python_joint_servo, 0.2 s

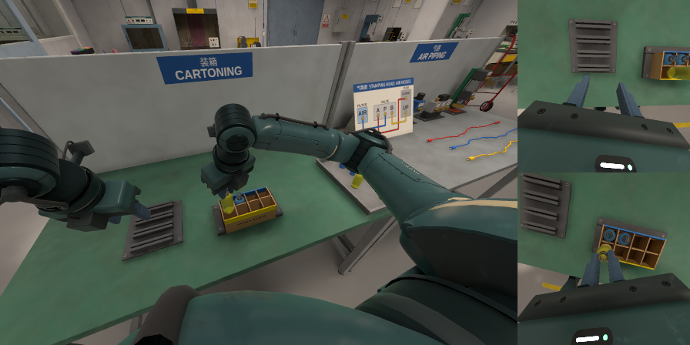R joints 75 32 -68 120 70 -99 -123, 420 -73 165, 28 12 -95, 39 -92 0, 16. L joints 93 48 -84 128 -102 87 66, 412 136 184, 33 -8 -94, -25 -97 0, 50. Torso joints 361. Base. Head -23 41. Camera 107 -33 497, 69 -29 -66, -39 -92 0
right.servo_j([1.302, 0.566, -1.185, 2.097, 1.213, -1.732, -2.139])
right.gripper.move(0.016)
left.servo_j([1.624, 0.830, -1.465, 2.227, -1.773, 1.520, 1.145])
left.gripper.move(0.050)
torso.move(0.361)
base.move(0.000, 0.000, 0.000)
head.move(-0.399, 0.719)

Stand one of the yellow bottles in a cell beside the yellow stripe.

right.servo_j([1.289, 0.575, -1.189, 2.101, 1.204, -1.718, -2.142])
right.gripper.move(0.000)
head.move(-0.398, 0.719)
